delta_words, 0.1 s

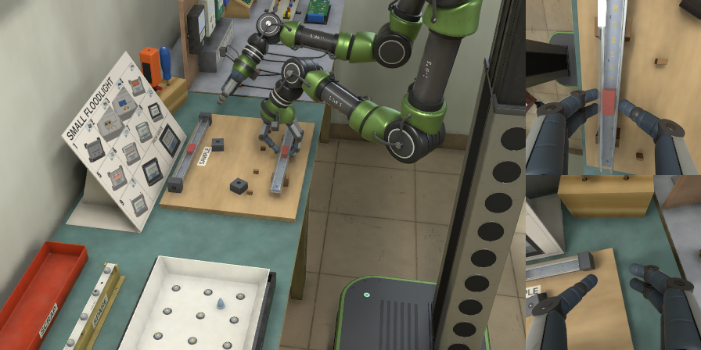R -115 971 1692, -50 85 15, 29 0 96, 44, tips 0 -31 145, 12 30 146, -12 30 146. L 49 1002 1454, 12 99 -5, -97 13 20, 25, tips 0 16 142, 12 -27 147, -12 -26 147. Base. Camera 1062, 0 60 80, 100 0 0

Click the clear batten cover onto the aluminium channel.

R up 4 near 7 tipaway 0 open 1t500500500i500500500m500500500 L up 12 away 1 tipleft 1 open 8t500509501i500495500m500495500 B500500500
